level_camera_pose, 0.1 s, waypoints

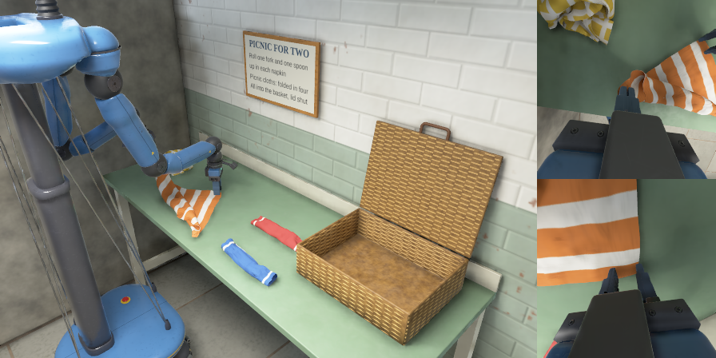R -258 928 1655, 0 100 0, 5 0 100, 34. L -543 779 1719, 23 95 21, 67 0 -74, 2. Base. Camera 1772, -1 47 88, 100 3 0
R435732664500600500505500600034 L364695680523595521567500426002 B500500500

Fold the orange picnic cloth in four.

R436734664500600500503500600034 L364695680523595521567500426003
